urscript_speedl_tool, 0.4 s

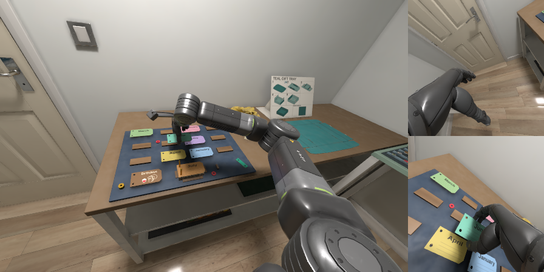R -76 383 469, -1 100 2, -29 -2 96, 53, tips 15 13 124, 24 81 125, 6 81 125, -10 41 56, -22 41 51. L -554 181 -105, 0 100 0, 61 0 -80, 96, tips 15 12 123, 21 -106 124, 4 -106 125, -13 -107 122, -28 -104 102. Base. Head -38 30. Camera 470, 7 61 79, 99 -11 0

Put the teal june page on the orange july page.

speedl(in_tool([-0.065, -0.210, -0.006, 0.00, 0.00, 0.00]), a=5) # right
rq_move(153) # right
set_thumb([0.000, 0.000, 0.000]) # right
set_index([0.000, 0.000, 0.000]) # right
set_middle([0.000, 0.000, 0.000]) # right
set_ring([0.000, 0.000, 0.000]) # right
set_little([0.000, 0.000, 0.000]) # right
speedl(in_tool([0.000, 0.000, 0.000, 0.00, 0.00, 0.00]), a=5) # left
rq_move(0) # left
set_thumb([0.000, 0.000, 0.000]) # left
set_index([0.000, 0.000, 0.000]) # left
set_middle([0.000, 0.000, 0.000]) # left
set_ring([0.000, 0.000, 0.000]) # left
set_little([0.000, 0.000, 0.000]) # left
set_base([0.000, 0.000, 0.000])
set_head([0.00, 0.00])
